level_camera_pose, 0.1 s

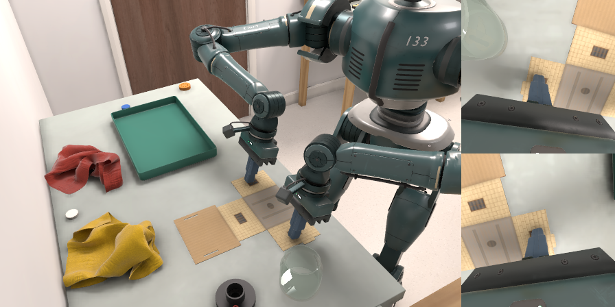R 14 659 760, -24 96 -11, -44 -1 90, 0. L 105 659 569, -23 97 -11, -44 -1 90, 0. Base. Camera 674, -3 61 80, 100 5 0
R503665440476596489456499590000 L526665392477597489456499590000 B500500500

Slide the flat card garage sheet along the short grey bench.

L526666392
